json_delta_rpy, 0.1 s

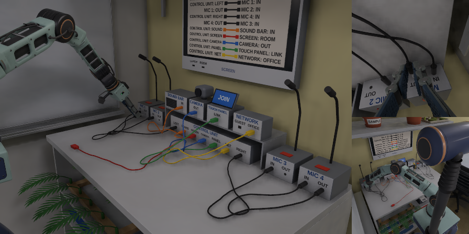R 723 339 860, 59 0 -81, 0 100 -1, 13. Base. Camera -6 -883 1309, 59 74 -32, 78 -62 0

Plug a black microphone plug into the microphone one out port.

{"arm": {"position": {"x": 2.6, "y": -0.4, "z": 0.2}, "grip": 0.00}}
